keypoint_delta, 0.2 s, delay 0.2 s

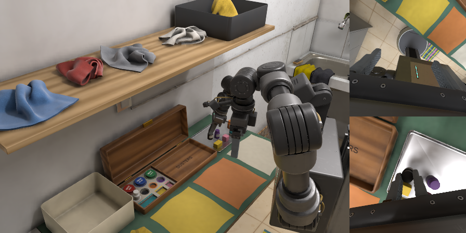R 196 978 1470, -31 95 3, 11 1 99, 23. L 200 605 843, 0 100 0, 32 0 95, 110. Base. Camera 1060, 0 52 86, 100 0 0

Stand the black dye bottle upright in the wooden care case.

R470481469501500506500500495 L500500500 B500500500
